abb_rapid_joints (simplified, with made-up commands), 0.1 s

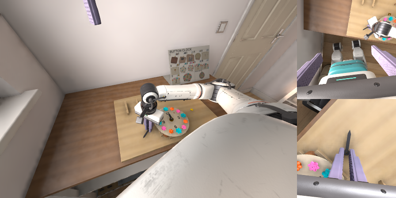R joints 51 53 -65 124 -112 96 -48, 359 -219 42, 0 0 -100, 93 37 0, 14. L joints 150 -3 -103 55 -31 112 -117, 340 -30 531, 0 0 -100, 0 -100 0, 128. Torso joints 330. Base. Camera 136 -49 543, 57 -43 -70, -60 -80 0
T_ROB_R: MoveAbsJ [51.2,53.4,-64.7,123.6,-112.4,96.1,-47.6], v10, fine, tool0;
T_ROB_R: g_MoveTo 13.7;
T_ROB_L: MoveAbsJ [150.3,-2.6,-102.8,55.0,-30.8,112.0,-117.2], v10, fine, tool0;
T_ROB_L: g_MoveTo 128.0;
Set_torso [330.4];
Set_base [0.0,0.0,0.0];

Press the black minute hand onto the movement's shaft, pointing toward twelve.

T_ROB_R: MoveAbsJ [54.2,53.6,-62.4,125.3,-108.1,99.6,-46.0], v200, fine, tool0;
T_ROB_R: g_MoveTo 0.0;
Set_base [-0.2,0.0,0.0];
